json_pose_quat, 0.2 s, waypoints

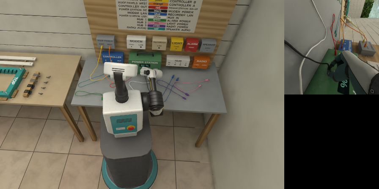R 604 -210 886, 78 -13 -62, 17 99 0, 0, tips 16 36 124, 18 57 127, 7 45 63, -10 43 56, -22 41 51. Base. Camera -607 -25 2168, 60 -8 -80, -12 -99 1
{"arm": {"position": [0.604, -0.210, 0.886], "rotation": [0.435, 0.075, 0.896, -0.036], "gripper": 0.000, "thumb": [0.016, 0.036, 0.124], "index": [0.018, 0.057, 0.127], "middle": [0.007, 0.045, 0.063], "ring": [-0.010, 0.043, 0.056], "little": [-0.022, 0.041, 0.051]}, "base": [0.000, 0.000, 0.000]}

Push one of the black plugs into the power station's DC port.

{"arm": {"position": [0.615, -0.214, 0.888], "rotation": [0.437, 0.065, 0.897, -0.034], "thumb": [0.019, 0.067, 0.109], "index": [0.022, 0.024, 0.109], "ring": [-0.010, 0.043, 0.057], "little": [-0.021, 0.041, 0.051]}}
